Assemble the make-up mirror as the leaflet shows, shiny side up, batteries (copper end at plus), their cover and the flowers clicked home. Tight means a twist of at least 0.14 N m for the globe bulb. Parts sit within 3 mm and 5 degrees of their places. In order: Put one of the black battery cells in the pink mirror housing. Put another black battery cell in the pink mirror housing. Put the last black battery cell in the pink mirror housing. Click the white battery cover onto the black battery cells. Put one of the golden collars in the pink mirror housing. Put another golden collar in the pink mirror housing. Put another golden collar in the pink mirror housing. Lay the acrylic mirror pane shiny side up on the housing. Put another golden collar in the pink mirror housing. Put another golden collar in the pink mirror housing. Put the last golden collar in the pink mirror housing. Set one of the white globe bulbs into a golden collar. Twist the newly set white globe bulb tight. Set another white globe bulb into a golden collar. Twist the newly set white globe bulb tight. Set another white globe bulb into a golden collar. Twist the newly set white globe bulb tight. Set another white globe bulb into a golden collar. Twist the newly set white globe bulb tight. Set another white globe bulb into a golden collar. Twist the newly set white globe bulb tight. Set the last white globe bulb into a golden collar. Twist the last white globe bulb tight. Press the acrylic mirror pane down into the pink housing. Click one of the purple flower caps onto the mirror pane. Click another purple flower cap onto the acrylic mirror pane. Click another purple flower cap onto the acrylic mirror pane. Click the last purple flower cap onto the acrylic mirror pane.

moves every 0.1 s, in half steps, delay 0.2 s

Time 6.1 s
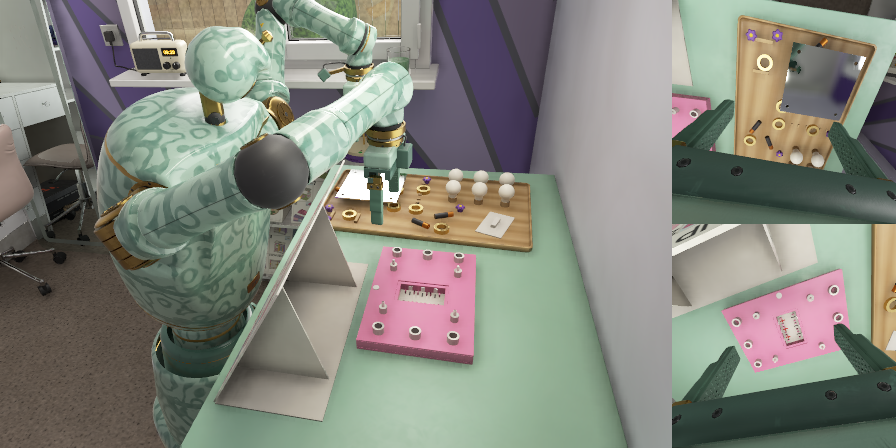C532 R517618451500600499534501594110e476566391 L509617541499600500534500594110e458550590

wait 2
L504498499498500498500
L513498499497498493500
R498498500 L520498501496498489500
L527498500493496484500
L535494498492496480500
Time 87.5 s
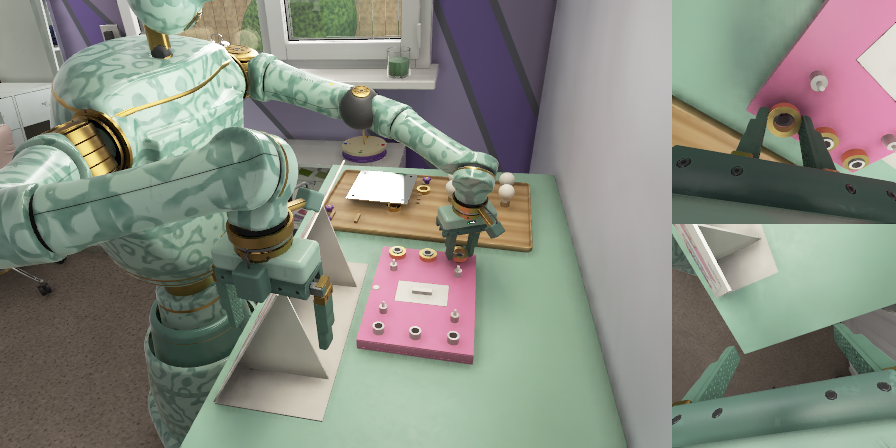C532 R477606360500600500593500464110e405561356 L557664470497598517401500483036e509590510

L500512500478500496500
L500510500486500500500
L498506500
L498502500498500500500
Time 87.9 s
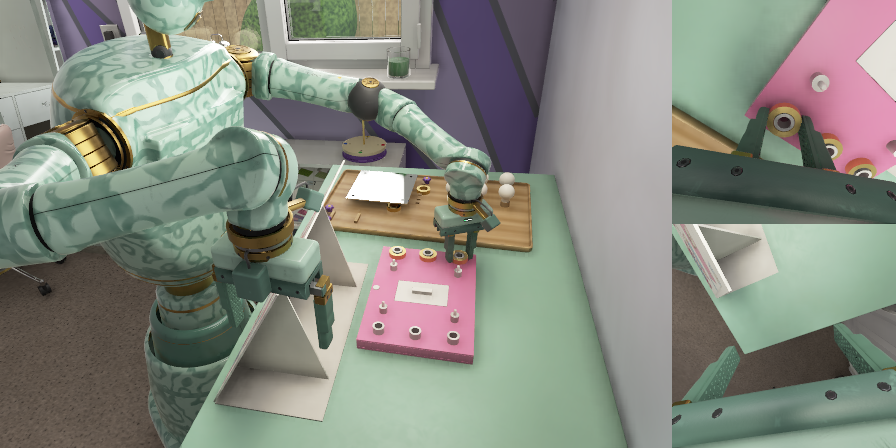C532 R477606360500600500593500464110e404561356 L557667471500600503401500483036e513590523

hold
hold
L500500500500500500512
R502500502500500500460 L500496502
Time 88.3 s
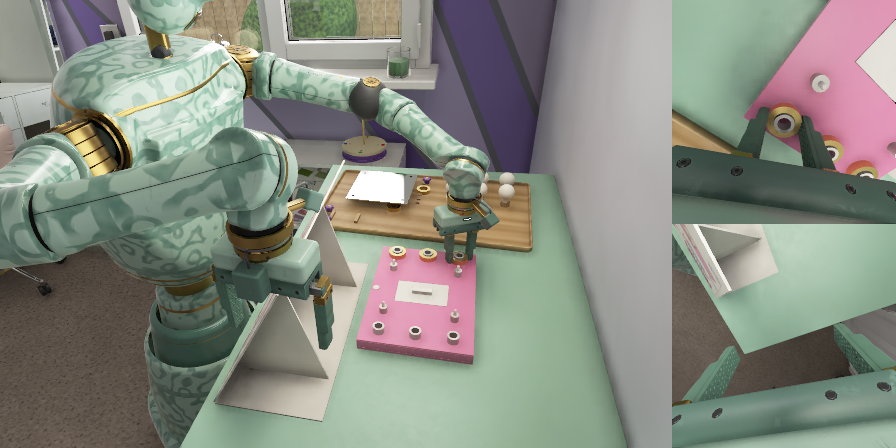C532 R477606360500600500593500464110e404561356 L557667470500600500402500483036e514591525

R513506516500504500460 L500478502500496500500
R529514533500512500460 L500458502500484500500
R546524552500536500482 L501452508502454500500
R560530565500562502500 L502456514504424503506
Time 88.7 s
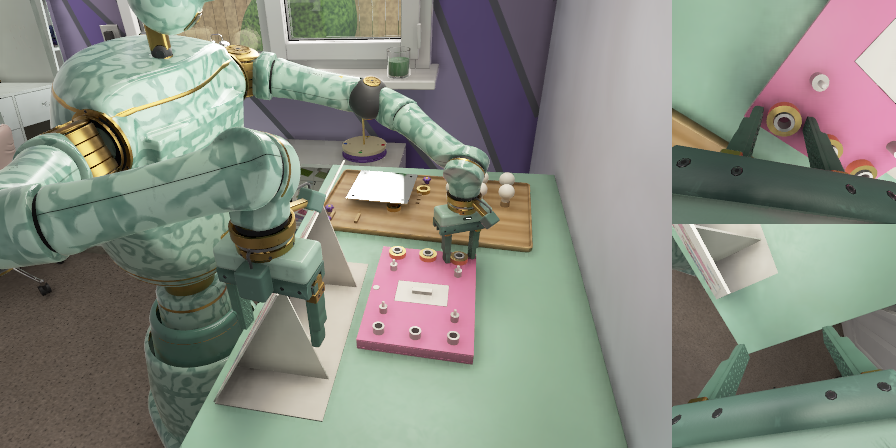C532 R478607361500600500593500463071e406561356 L557666471500600500402500482048e514590526

R564532569498584502500 L504464523503406505500
R561528573498598502500 L505472529501400504500
R555526574500604502500 L506480536501400504500
R553524574500604502500 L508486538501402504500
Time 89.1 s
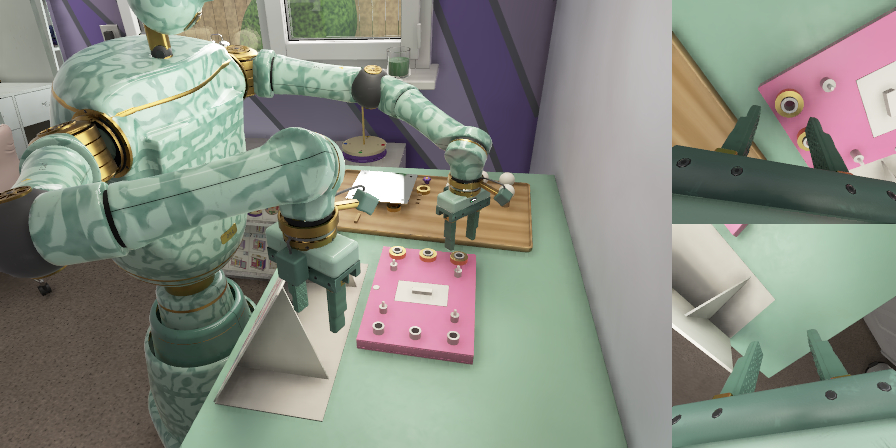C532 R488612372499600499577501436053e419564359 L557657473499600501416500446054e516585530

R552524576500606502500 L510494538501400506500
R552522580500606502500 L508498538501400506500
R549522581500606502500 L508500540501400506500
R545520582500604500500 L510500540499402504500
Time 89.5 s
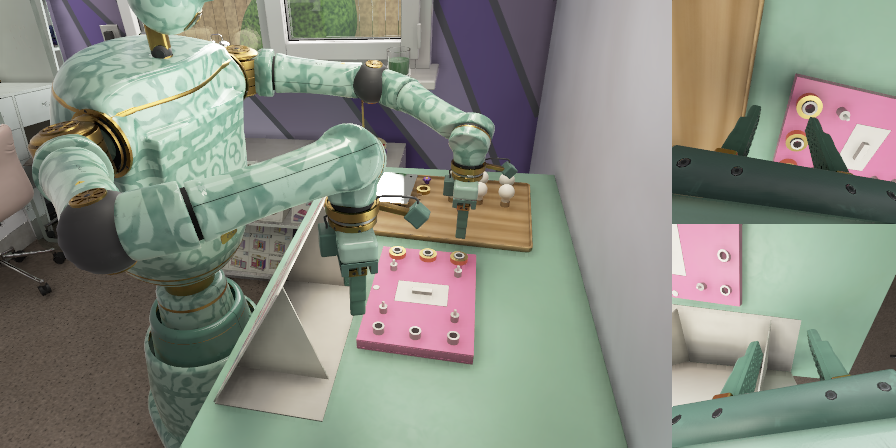C532 R501618390497600500503500400053e434569366 L559654481496600500482499402054e516584536

R543516584502604500500 L510506540499404504500
R542514586502604500500e552540555 L510512540499412504500
R541514586502604502500e549540559 L509522534500442502500
R538514587502604502500e546538562 L504528525500474502500
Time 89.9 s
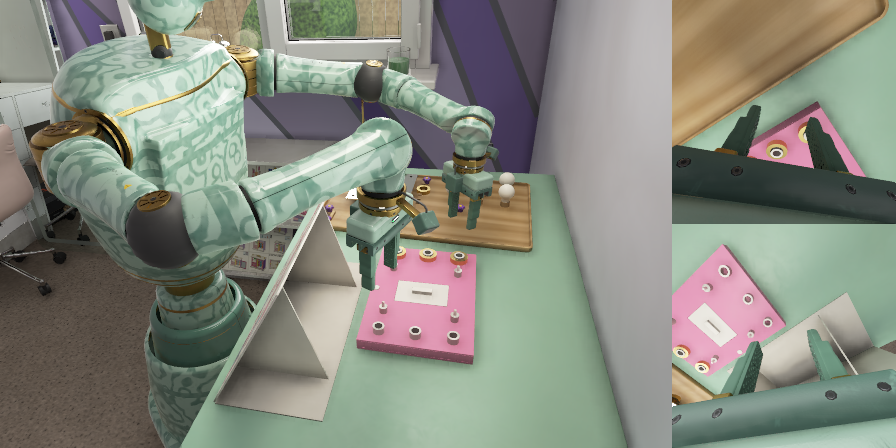C532 R511623407497600503433500426053e447576376 L561654489495600497552500414054e516587545

R536510589502606500500e541524559 L502520512
R534508591502604500500e537506559
R531504592502604500500e535498560
R531504594502600498500e534500566
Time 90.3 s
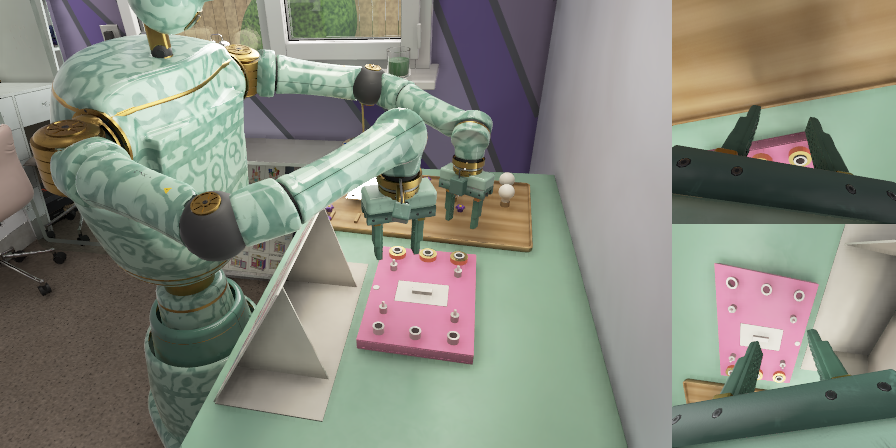C532 R520626426499600506400500493053e457583389 L563659494495600495573500432054e516590548

R528502598500580498500e533496572
R525502595500556500500e530494578
R517500578500530500500
R511498555
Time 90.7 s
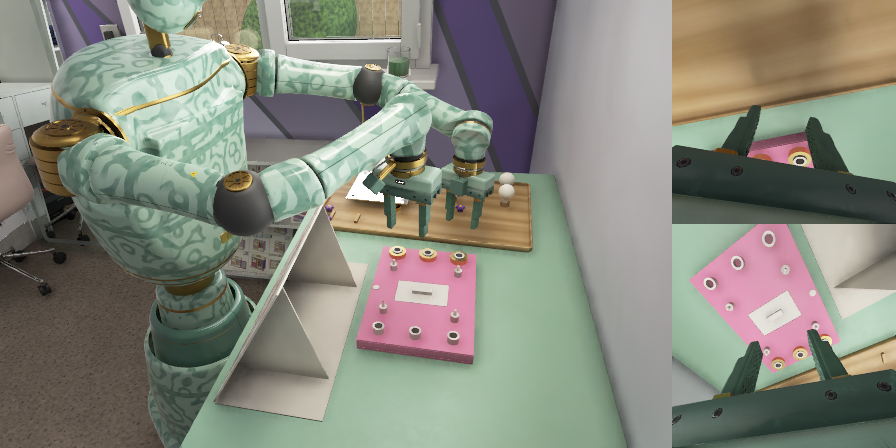C532 R525627443503600506415500553053e464582403 L563659494495600495573500431054e516590548

R506498527502502498500
hold
hold
hold
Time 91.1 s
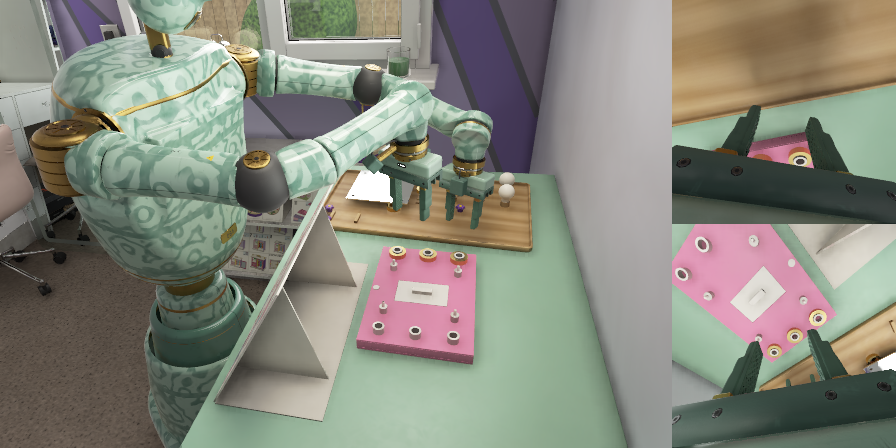C532 R529627458504600505427500568053e467582414 L563659494495600495573500431054e516590548

hold
hold
R498498500 L498498500
hold
L498498500
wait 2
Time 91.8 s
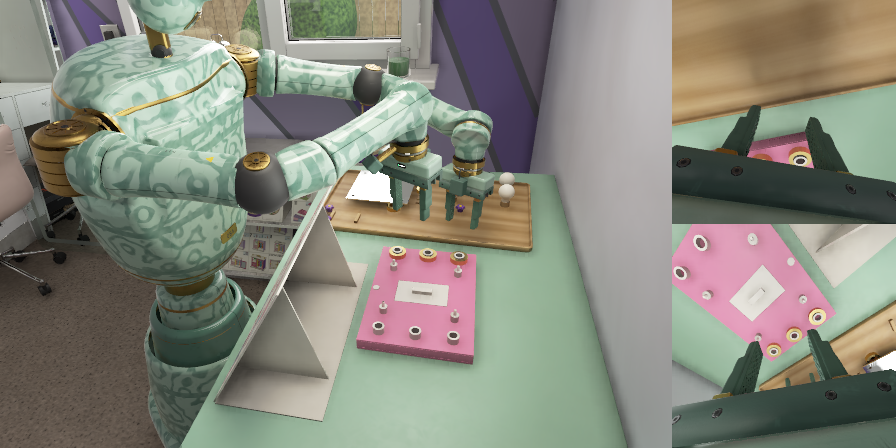C532 R529627458505600506427500568053e467582414 L563659494495600495573500431054e516590548

B499501504
B495503515
B489507531
R497496506498500500500 B483511546
B478514559
R497498503 B475515568
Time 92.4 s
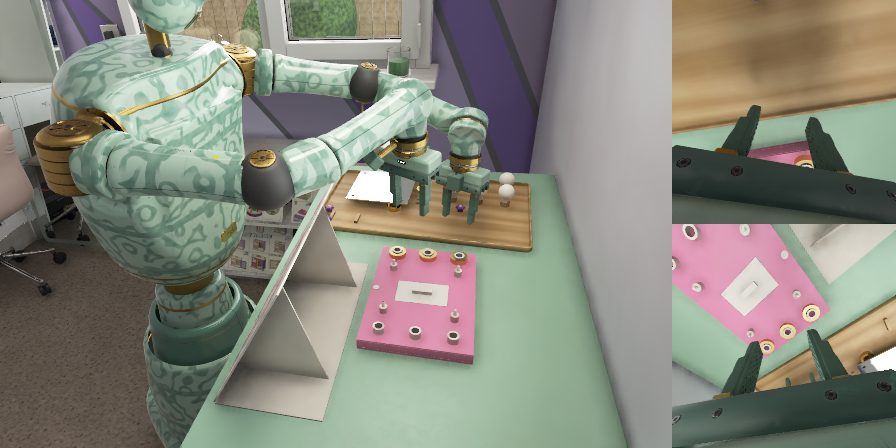C532 R529627465504600506424499565053e469582419 L561659503495600495576501434054e512590555

B473516572
B474516571
B476515566
B478513559
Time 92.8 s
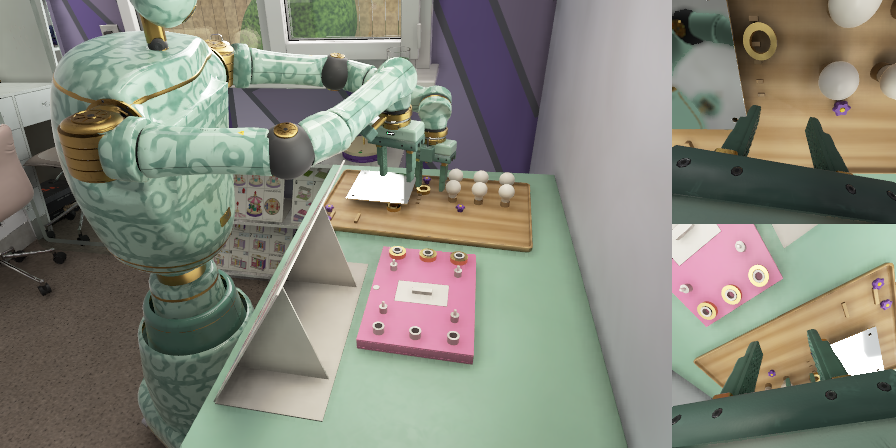C532 R525627501503600506413500550053e475582444 L550659544496600494587500450054e491590585

B483510547
B489507532
B495504515
hold
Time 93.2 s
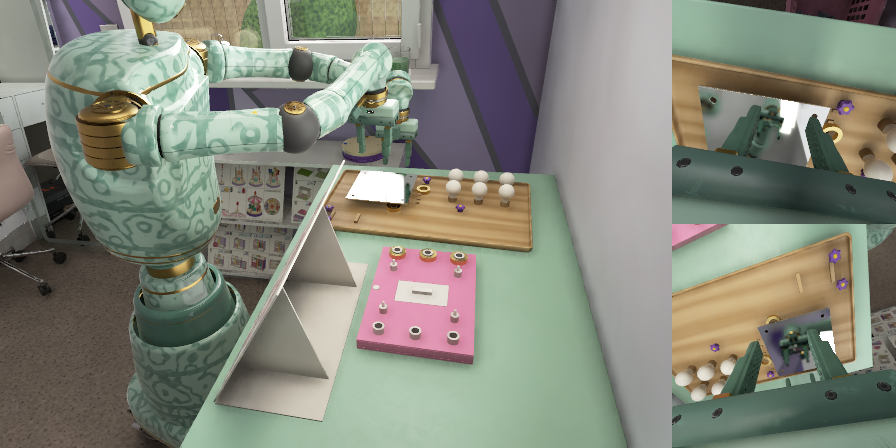C532 R516627530503600506406500535053e476582467 L534659576497600493593500464054e468590609

hold
hold
hold
hold
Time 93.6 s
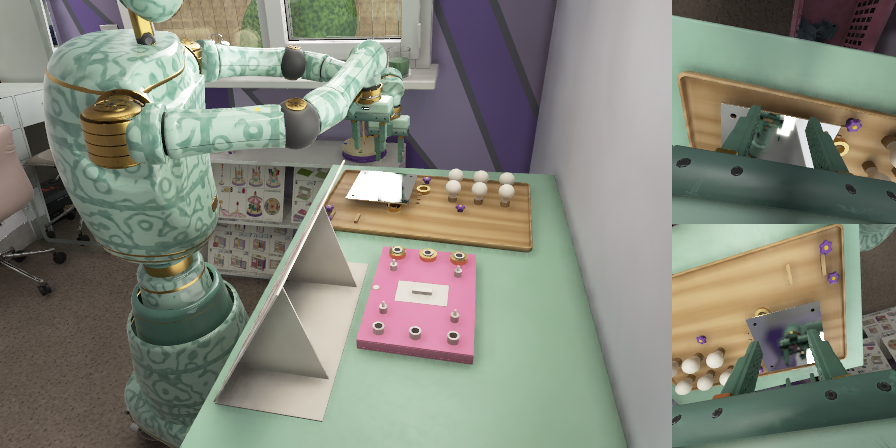C532 R514627536502600507405500531053e476582471 L529659583497600493595500468054e464590612

hold
R498520499
R497546501
R497576501e496536499
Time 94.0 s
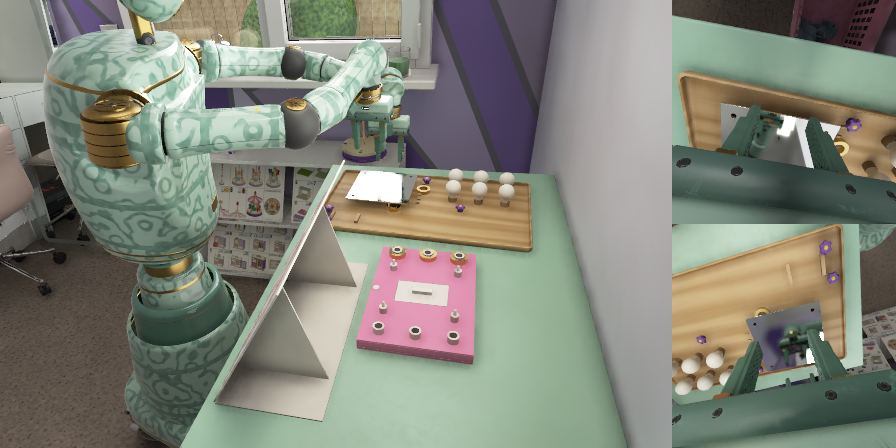C532 R514627536502600507405500531053e476582470 L529659583497600493595500468054e464590612

R500594500e493544500
R500602500
R498598499
R498578499
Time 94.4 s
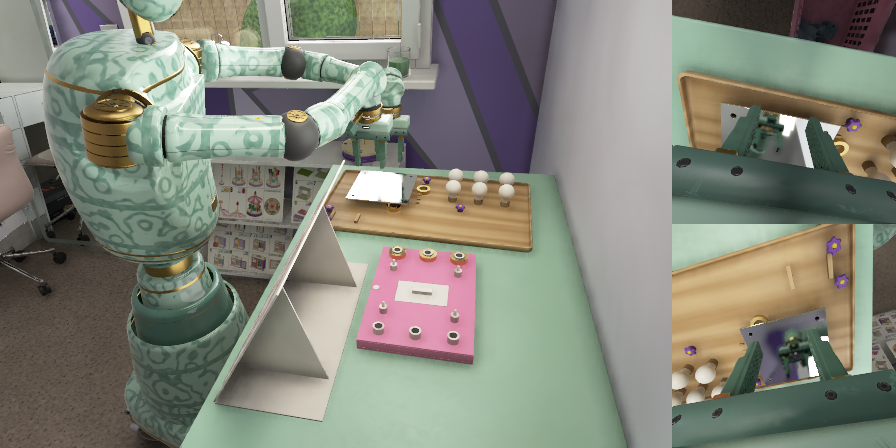C532 R514638537502600506405500531053e475589470 L529659583497600493595500468054e464590612

R498554499
R499528502
R500508500
hold
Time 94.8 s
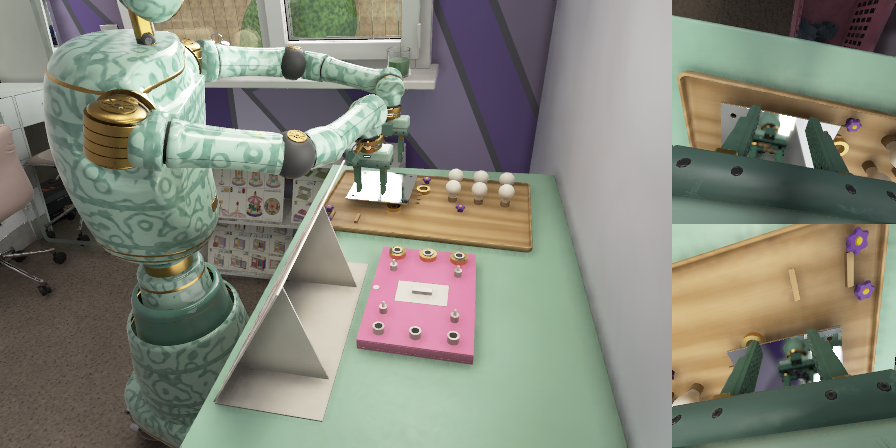C532 R514657537502600507405500531053e473598472 L529659583497600493595500468054e464590612

hold
hold
Re508476498
Re512460496
R498496499e513456499
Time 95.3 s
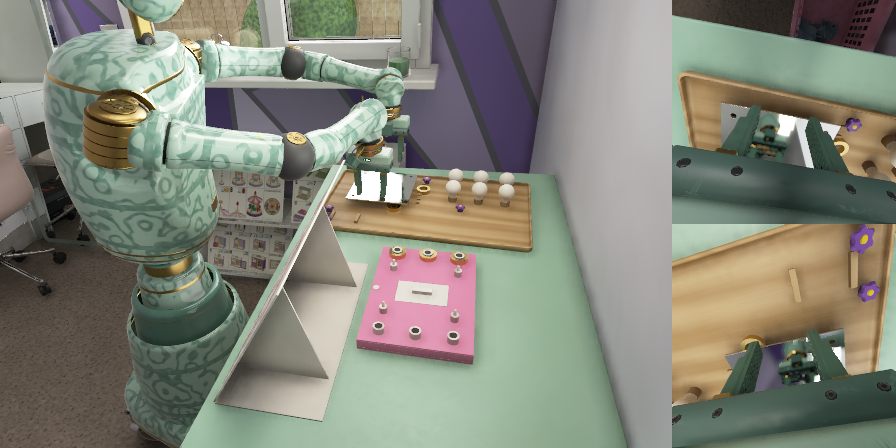C532 R514659537502600507405500531053e472599472 L529659583497600493595500468054e464590612

R497498501e509460504
Re507458507
Re506458509
hold
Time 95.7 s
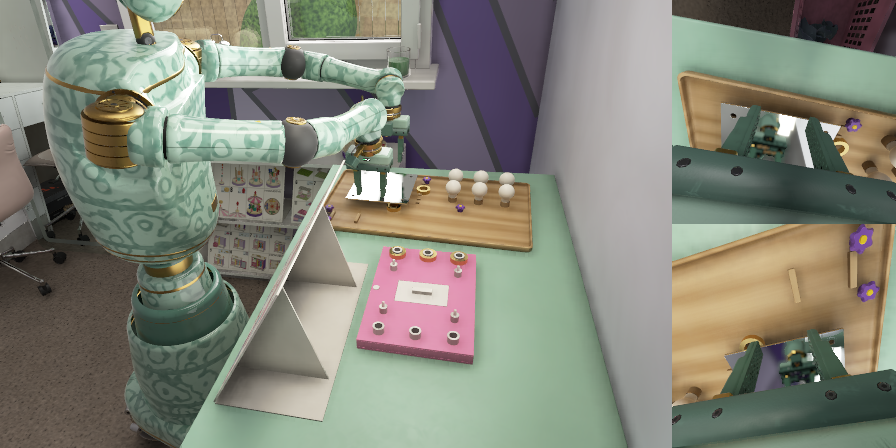C532 R513659537502600507405500531053e475590472 L529659583497600493595500468054e464590612

hold
hold
R503512499500498500500 L500514500500498500500
R507528497500496500500 L501530503500496500500
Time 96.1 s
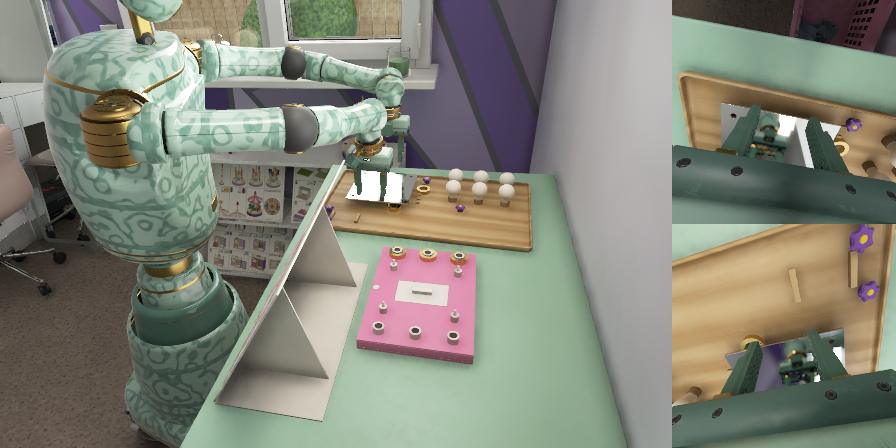C532 R514659537502600507405500531053e475585473 L529659583497600493595500468054e464590612

R507538497 L501540503500496500500
R506536499500498500500 L500540500
R500530500 L498532499
R499520502 L498522499
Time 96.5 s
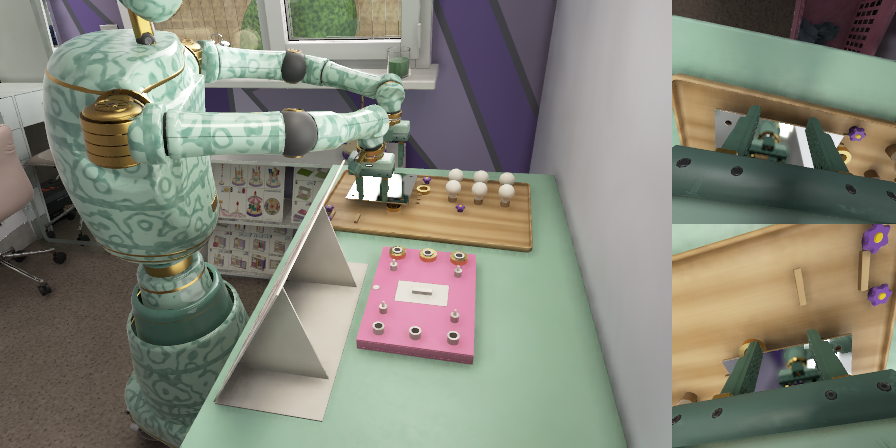C532 R515664536502600507404500530053e474588475 L530664584497600493595501470054e464592611

R501510503 L498510496
R503502507 L496502492500498500500
R501500506 L497498493
hold
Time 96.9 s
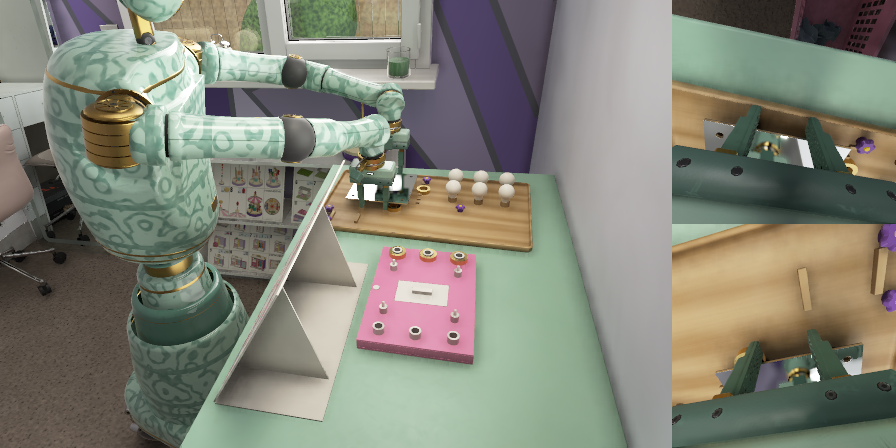C532 R515669537502600507404500529053e473592477 L529670583498600493595500470054e464595609

hold
hold
R501498503 L498498496
R502498508 L496498492
R501500513 L495500487
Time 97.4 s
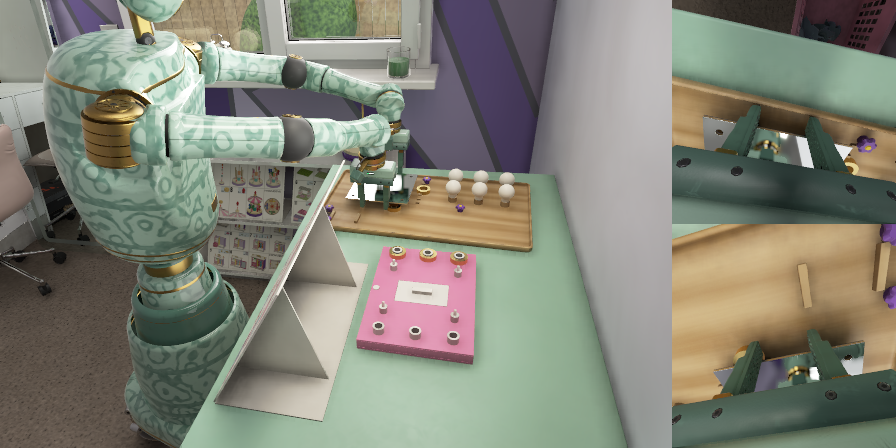C532 R515669537502600507404500529053e472592479 L529670582498600493596500471054e464595609

R502500516 L495500482
R502500516 L494500481
R502500516 L495500479
L495500479
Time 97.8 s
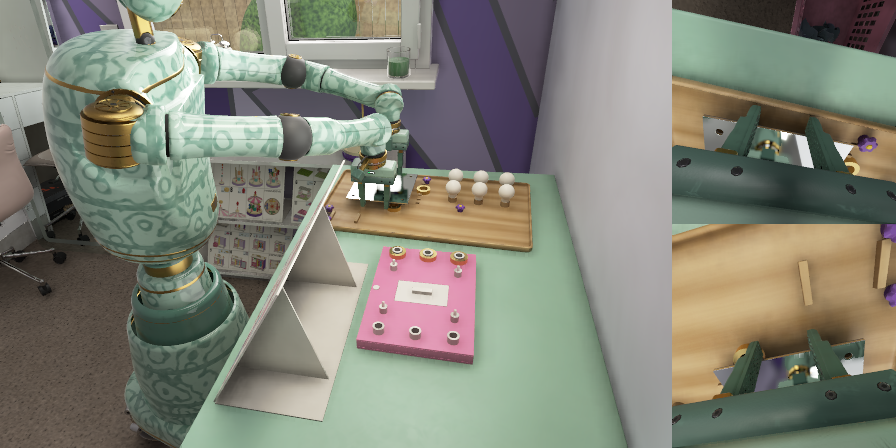C532 R516669538501600505404500529053e471592481 L529670582498600495596500471054e464595609

hold
hold
hold
R500478514 L495480479
R501456513504500498500 L491458477494496501500
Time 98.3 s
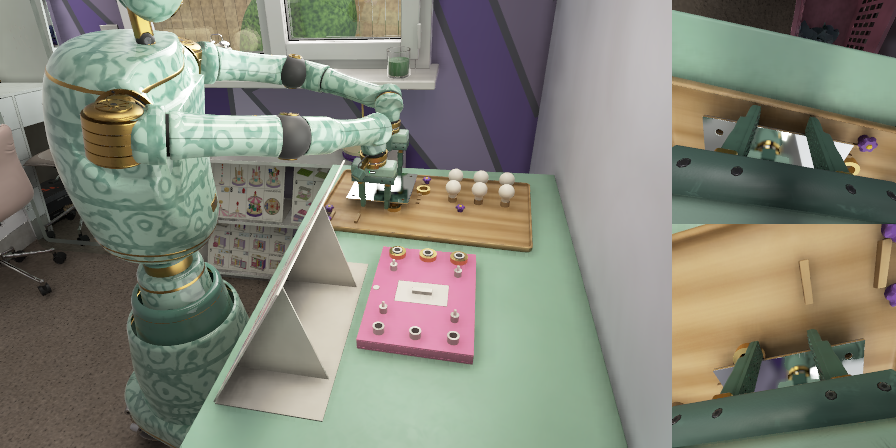C532 R516669538501600505404500528053e471592482 L529670582499600496596500470054e464595609

R504440498506490499500 L482440466494488501500
R505438482506482499500 L471440451494480501500
R506448463506476499500 L464452432493474503500
R503464453506474499500 L460468420493472503500
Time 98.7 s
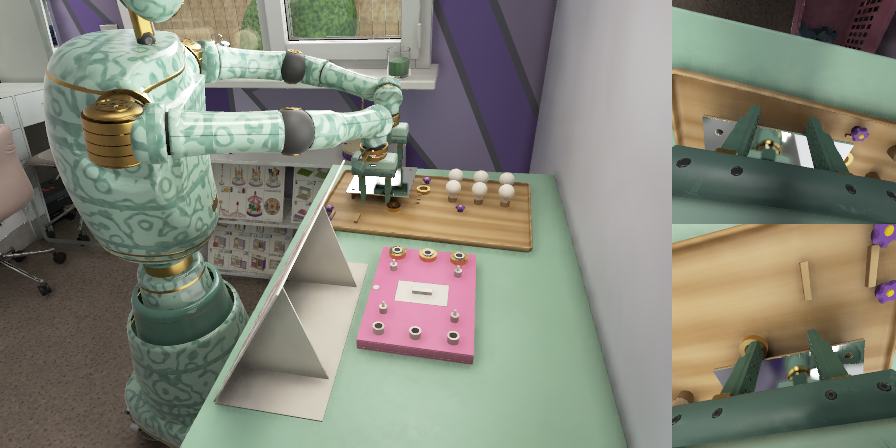C532 R517663537501600504403500525053e473588478 L528663581499600496596500474054e463592612

R497478447506476499500 L458480413493472503500
R494488448506478499500 L461488411493476503500
R490492457506486502500 L470492419493484503500
R488496472506494502500 L481494432
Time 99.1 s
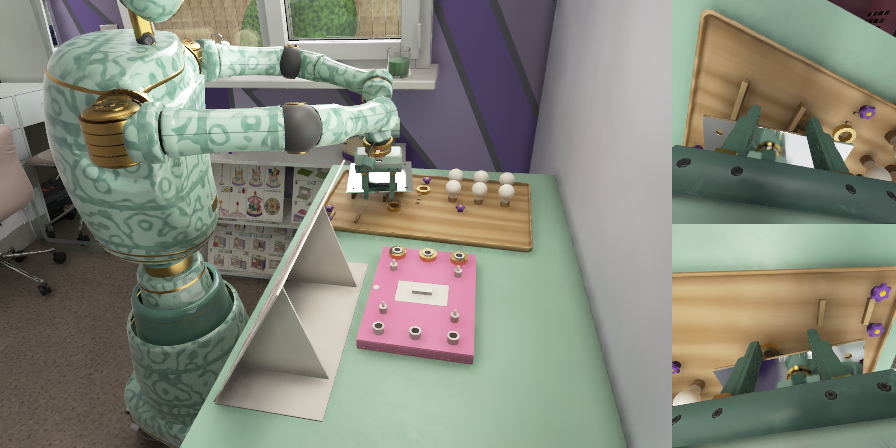C532 R518656524501600505400500507053e477581464 L521656570500600496600500492054e462590615

R488496492 L488496453493496500500
L494498469
hold
L499496480
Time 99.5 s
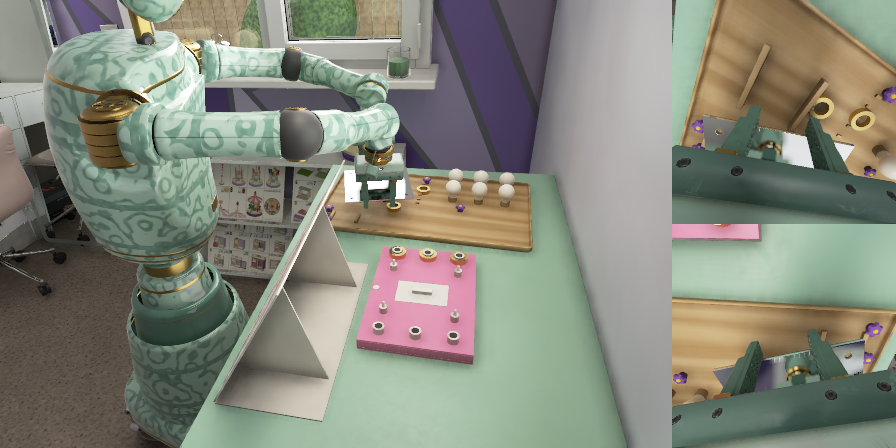C532 R517655514500600505400500500053e478580453 L517655561500600496600500498054e464590612

hold
B501498499
B503493495
B506484489
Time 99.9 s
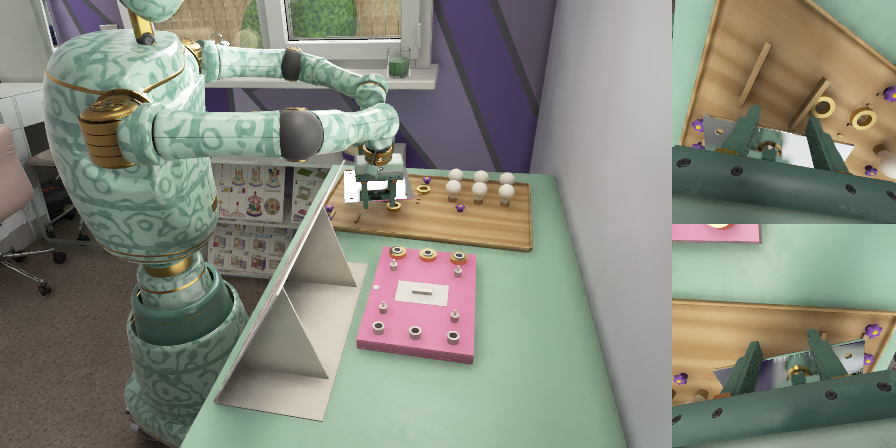C532 R517655514500600505400500500053e478580453 L517656560500600495600500498054e464591612

B510474482
B513466477
B516459472
B517454469
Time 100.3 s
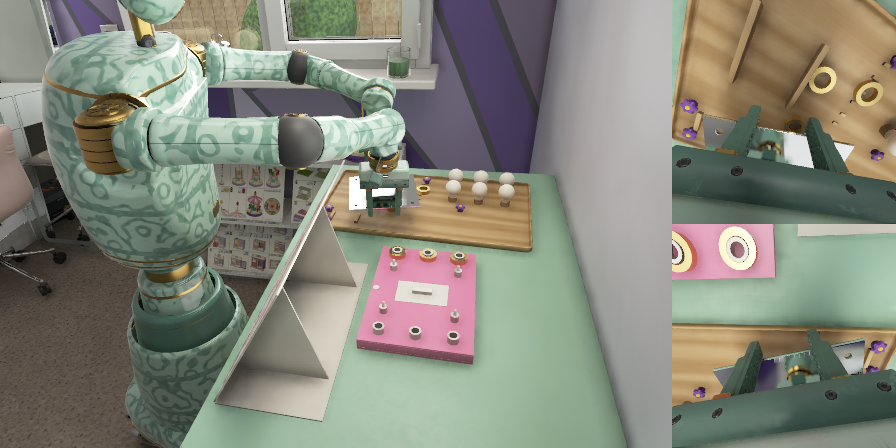C532 R520655501500600504400500504053e479580444 L522656547500600495600500494054e469591603

B518451467
B519450466
B519450466
B518452467
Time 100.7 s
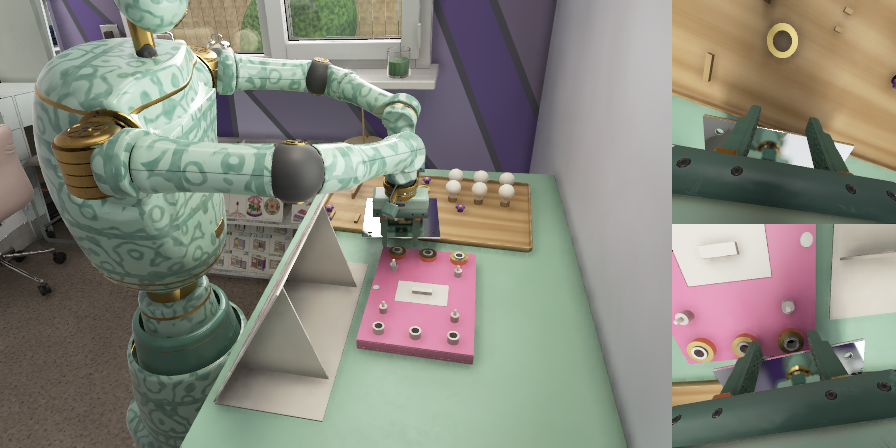C532 R526655468500600505401500513053e479580417 L532656514499600495599500485054e484591576

B516457470
B514463474
B512470480
B509479486
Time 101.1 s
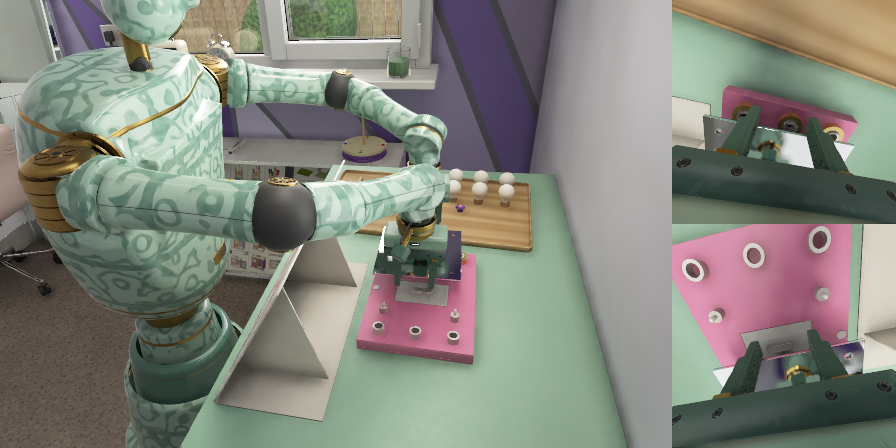C532 R528655435501600505403500522053e477580388 L539656480499600496597500476054e497591546

B505488492
hold
hold
hold
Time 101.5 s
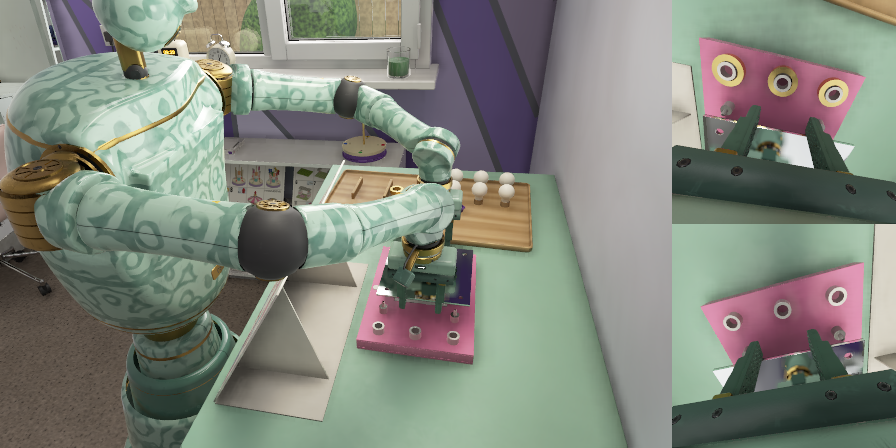C532 R529655421501600505403500526053e476580373 L541656466498600496596500473054e503591531

hold
hold
hold
hold
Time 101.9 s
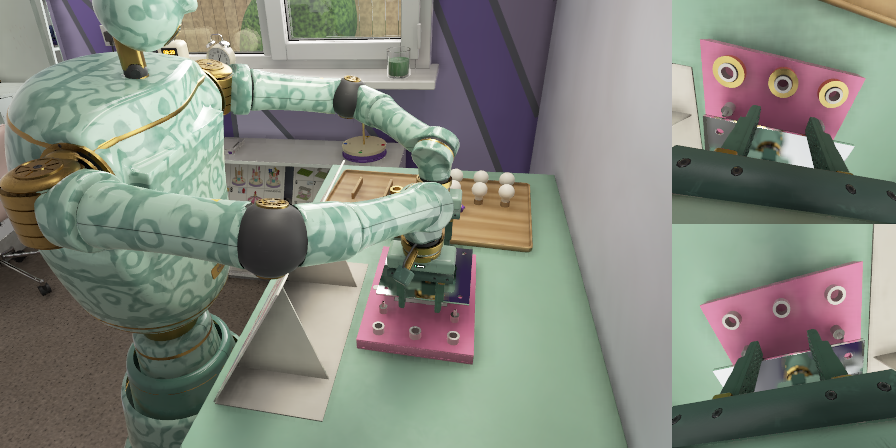C532 R529655422501600505403500526053e475580373 L540656467498600496596500473054e503591531

R499502521 L491502482
R498510523 L491510482
R498514523 L491514484496496501500
R498512523 L491512482
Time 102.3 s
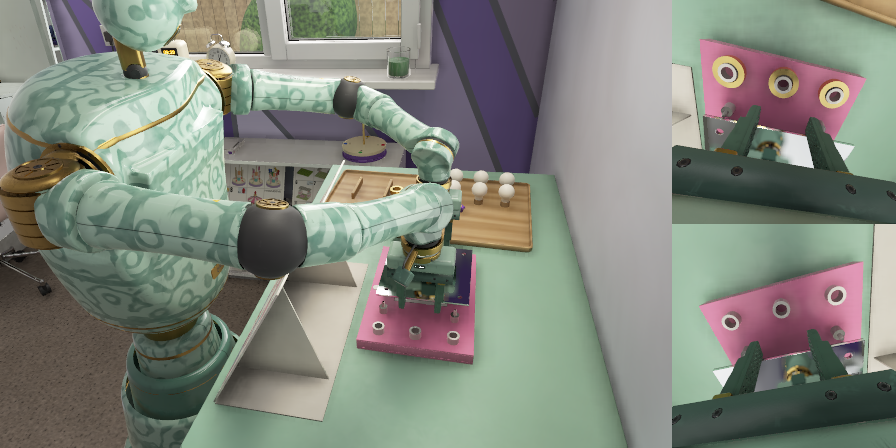C532 R529656422501600505403500526053e475580373 L540656467498600496596500473054e502591531

R499506521505500498500
L494500481
hold
hold
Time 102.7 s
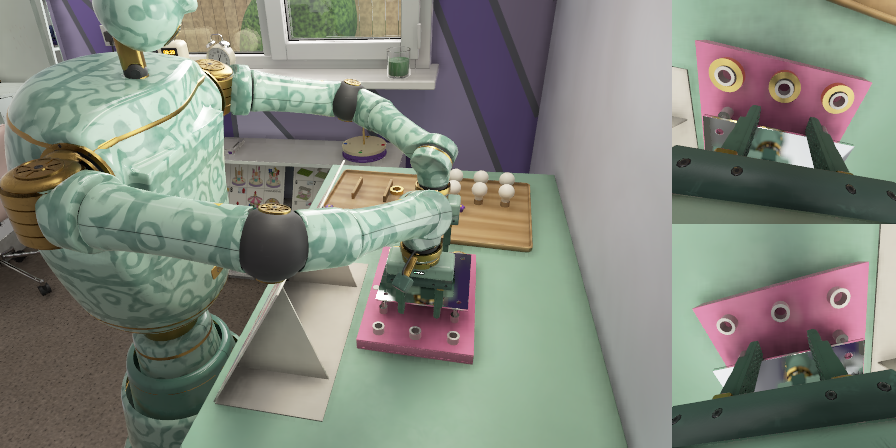C532 R528659422501600504403500526053e476582374 L540659467499600496596500473054e502592530

R504496518504498499500 L496498482493496502500
R509498518504496499500 L497500480493494502500
R506504519 L496506482493494502500
R502510520 L494510481
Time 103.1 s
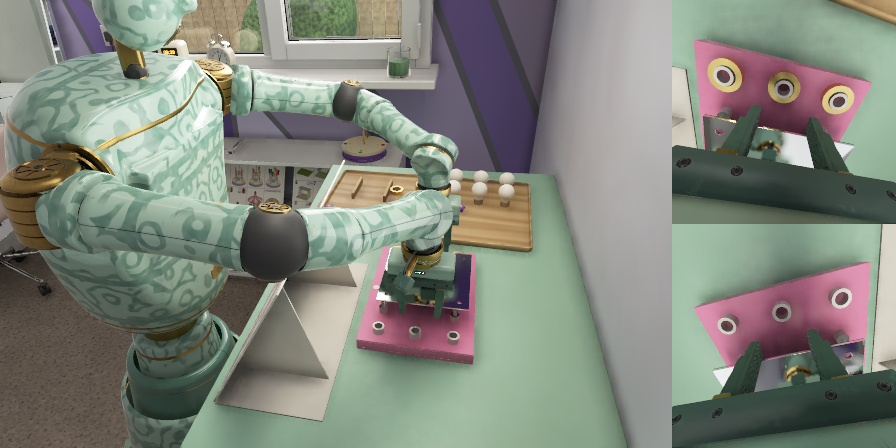C532 R529659422501600504403500525053e476582375 L540660467498600496596500474054e502593530

R499512521 L494512481
R499510521 L494510481
R499506521 L494506481
hold
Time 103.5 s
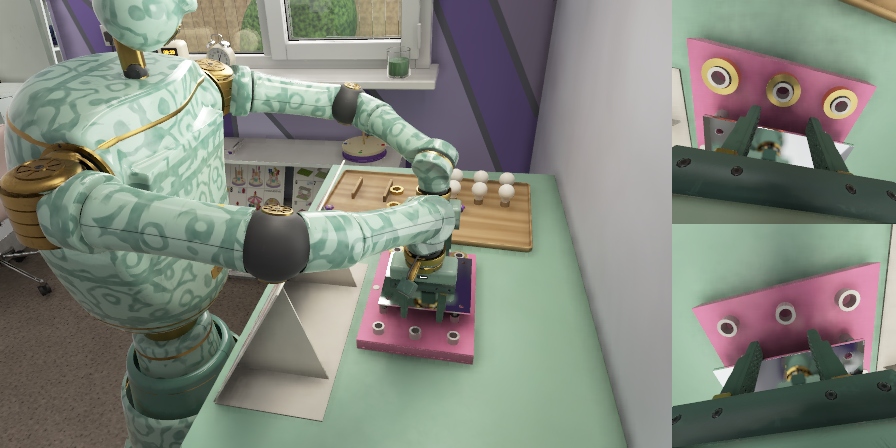C532 R530662422501600504403500524053e476583376 L540662467498600495597500475054e502594530

hold
hold
R497496514 L496498488
R495496507 L498498495
R496496501 L500498500
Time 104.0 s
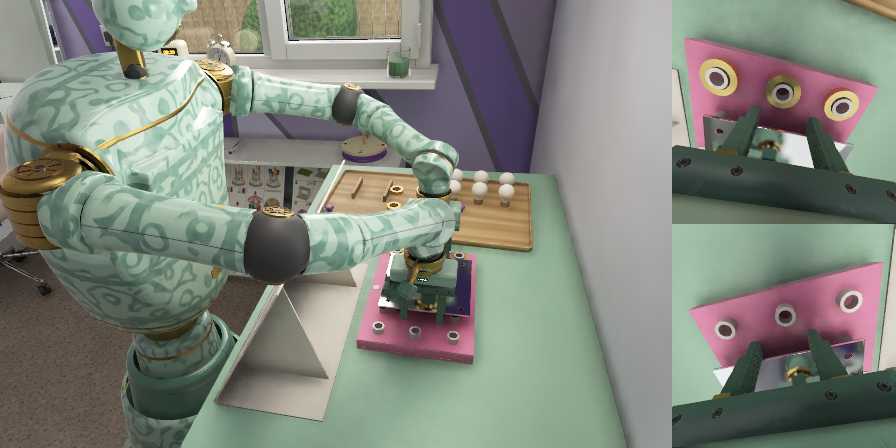C532 R530663422500600504403499524053e476584376 L540663467498600495597501474054e502595530

R496496494 L502498507
R497498490 L502498511
R497494490 L500496511
R498474495 L501480504
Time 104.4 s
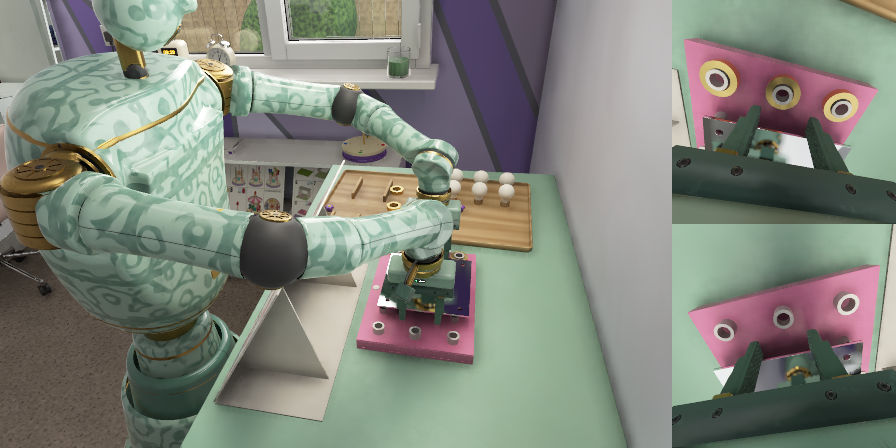C532 R529662421501600506403500524053e475584374 L541663468498600493597500475054e501595531

R499448497 L499462504
R495420496 L497458516500502500500
R489404490 L494466534501508498500
R473408469500502500500 L493478561501520498500
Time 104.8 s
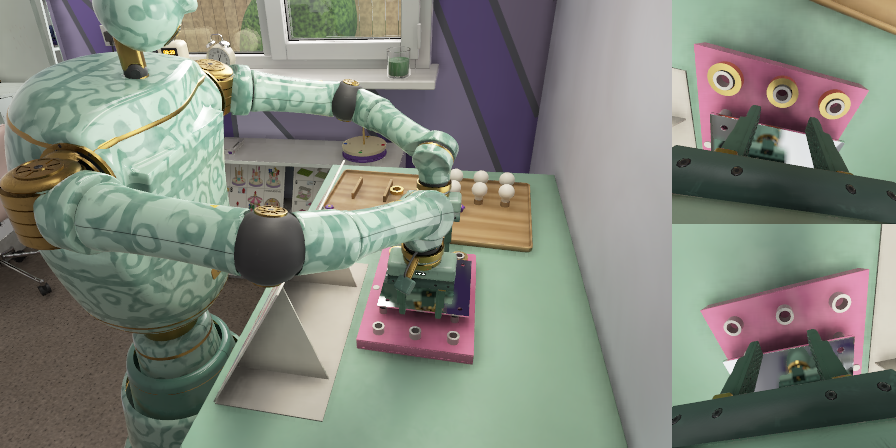C532 R529655420501600506403500524053e475581371 L541658469498600493597500476054e501593533

R455420446 L491486586501536498500
R440436428497504501500 L488492600503550499500
R435448420497506503500 L487496604503558499500
R431456414497506503500 L489498604503562497500
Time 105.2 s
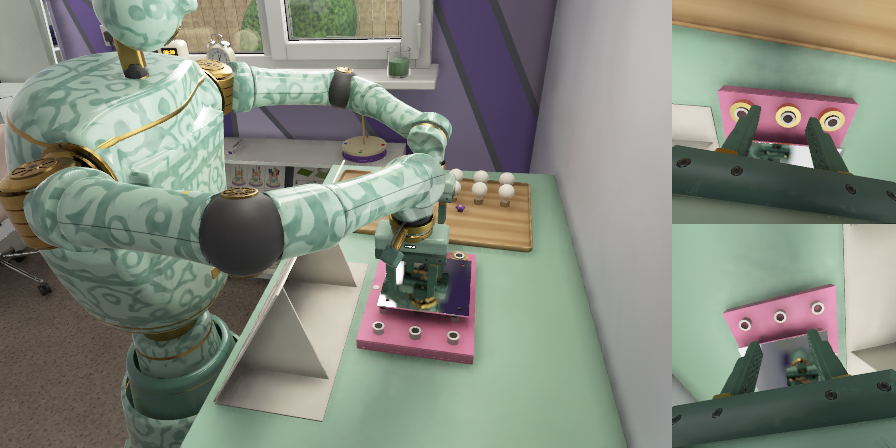C532 R522637412502600506403500525053e471569361 L539654484498600494591499458054e499589543

R429460412497506501500 L489498604503564497500
R427462411497506501500 L489498604503564497500
R427462411497506503500 L489498604503564497500
R429462413497506503500 L489500602501564496500
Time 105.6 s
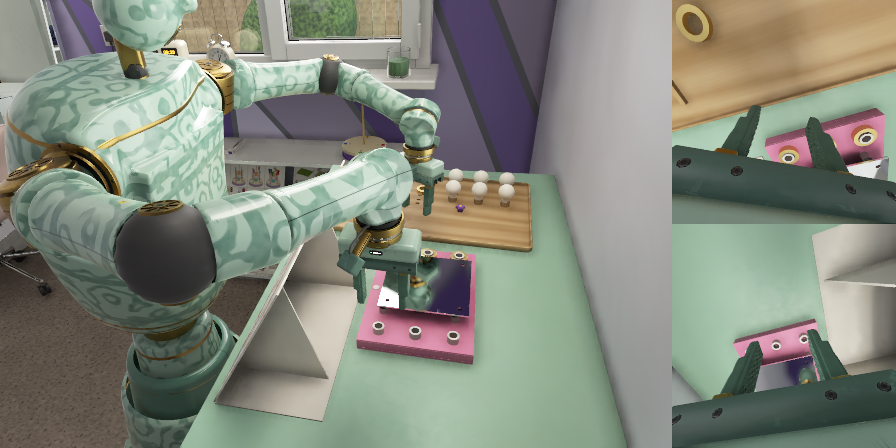C532 R510629397502600504404501529053e458562343 L538654503497600496567499426054e491585558

R429462413495508502500 L489500604501564496500
R427462411 L489500604501564496500
R429462412497506503500e403490455 L489498602501562496500
R429462412497506503500e401490463 L491502603502562494500
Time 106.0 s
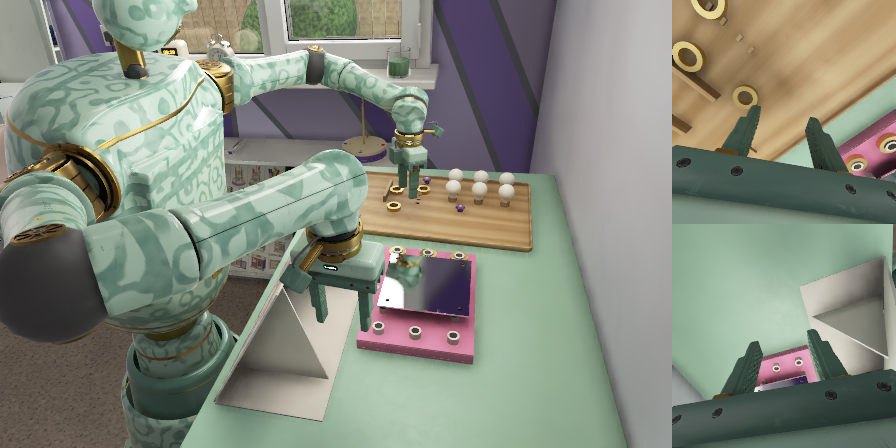C532 R494620376502600502406501534053e440558329 L535654528497600498521499402054e481581570

R429462413497506503500 L491506603502560494500
R431464414497506503500 L489516598501548496500
R434464417 L490526588501532498500
R445472434 L494534559502516501500
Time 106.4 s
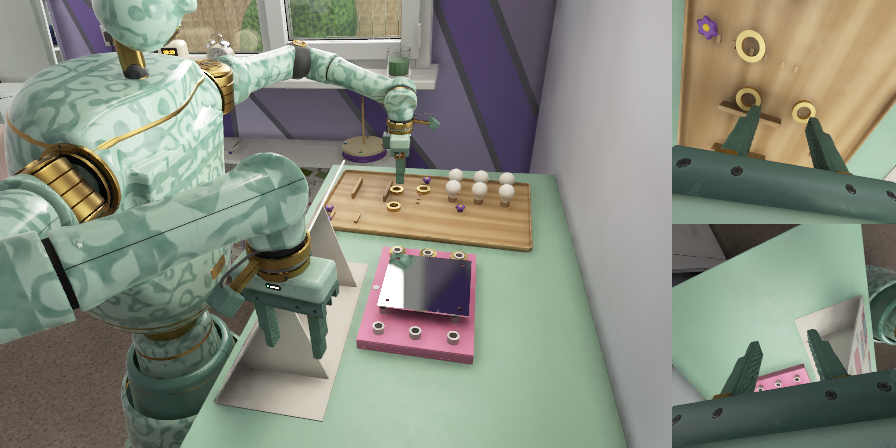C532 R481612360501600501407501538053e419557321 L533654546499600499483499402054e471579578

R462480453 L498532531502506501500
R481492474 L500520511
R493498489
L500500500
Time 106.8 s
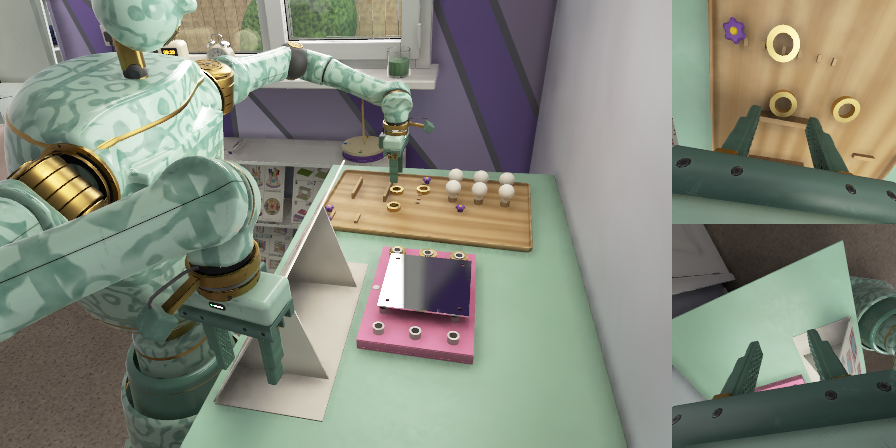C532 R470606346500600500408500539053e403561318 L532661560499600500468499405054e467580580

hold
hold
Le503488499
hold
L501498498e505482498
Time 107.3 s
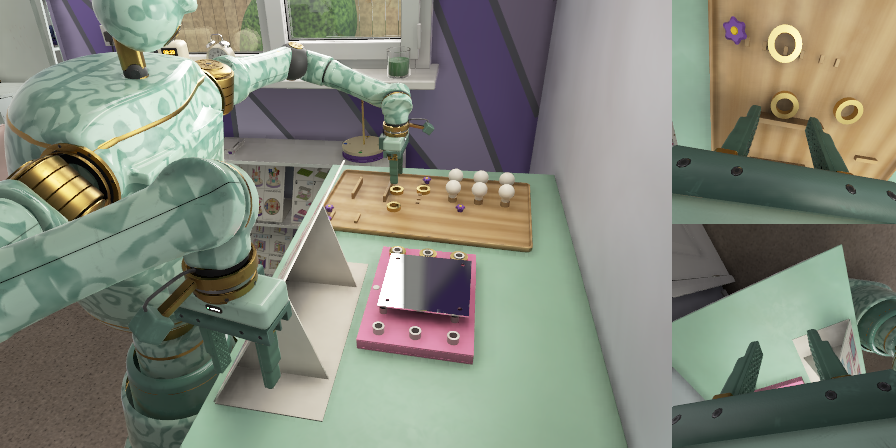C532 R469606345500600500408500539053e403562318 L532662560499600500468499405054e467581580

Le508480496
L501500498e510478495
L498500499498500499500e508480496
Le505486498
